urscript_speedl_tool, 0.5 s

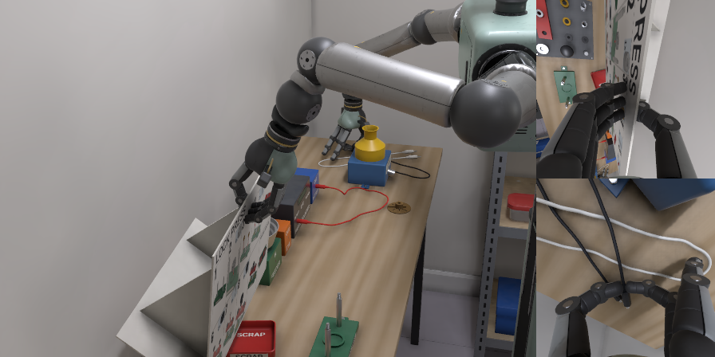R 238 1033 2282, -2 100 1, -87 -1 -49, 2, tips 0 -12 128, 23 88 140, 0 7 130, -23 92 138. L -58 656 1207, -40 91 10, -88 -41 23, 0, tips 0 9 144, 23 -7 146, 0 -7 146, -23 -6 146. Base. Camera 1056, -2 44 90, 100 4 0

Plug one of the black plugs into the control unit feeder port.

speedl(in_tool([-0.004, 0.007, -0.023, 0.00, -0.04, -0.03]), a=5) # right
rq_move(255) # right
set_thumb([0.000, 0.003, -0.002]) # right
set_index([0.000, 0.000, 0.000]) # right
set_middle([0.000, -0.006, -0.003]) # right
set_ring([0.000, 0.000, 0.000]) # right
speedl(in_tool([0.000, 0.000, 0.000, 0.00, 0.00, 0.00]), a=5) # left
rq_move(255) # left
set_thumb([0.000, 0.000, 0.000]) # left
set_index([0.000, 0.000, 0.000]) # left
set_middle([0.000, 0.000, 0.000]) # left
set_ring([0.000, 0.000, 0.000]) # left
set_base([0.000, 0.000, 0.000])
